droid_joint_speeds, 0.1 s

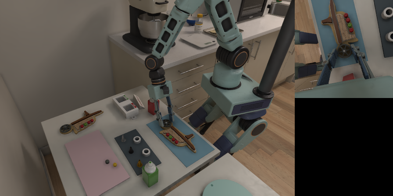R joints -10 27 -17 130 43 41 29, 359 64 38, -11 34 -93, 95 31 0, 50. Torso joints 282. Base. Camera 631 734 703, -21 -77 -60, -96 27 -1

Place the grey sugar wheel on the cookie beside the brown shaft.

[0.02, 0.06, 0.02, -0.02, 0.03, -0.02, -0.03, 0.57, 0.000, 0.000, 0.000, 0.00]
